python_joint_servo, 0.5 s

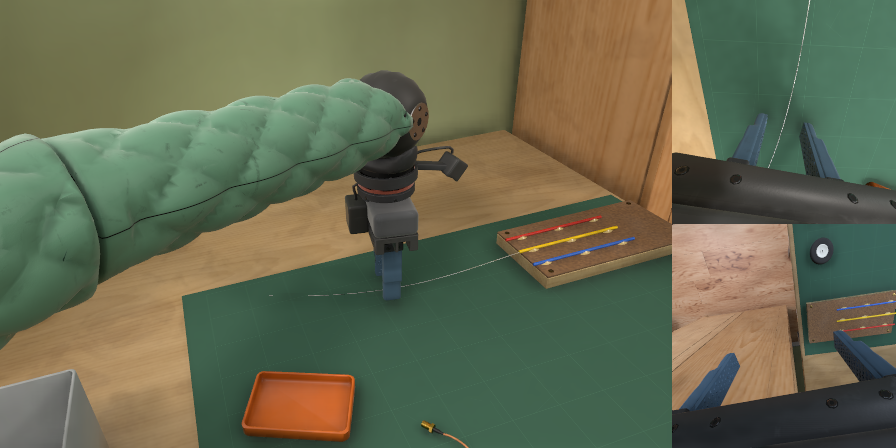R joints 116 62 -102 100 -76 98 -141, 753 -424 1017, 0 0 -100, 0 100 0, 110. L joints 96 26 -101 87 96 -82 136, 855 26 802, 0 0 -100, -96 27 0, 39. Torso joints 480. Camera 380 265 1202, 80 -30 -52, -38 -92 -6
right.servo_j([2.023, 1.074, -1.776, 1.752, -1.332, 1.718, -2.468])
right.gripper.move(0.110)
left.servo_j([1.684, 0.447, -1.754, 1.526, 1.672, -1.435, 2.366])
left.gripper.move(0.039)
torso.move(0.480)

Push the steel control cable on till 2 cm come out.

right.servo_j([2.024, 1.076, -1.775, 1.751, -1.331, 1.721, -2.469])
left.servo_j([1.686, 0.460, -1.757, 1.525, 1.674, -1.434, 2.320])
torso.move(0.478)
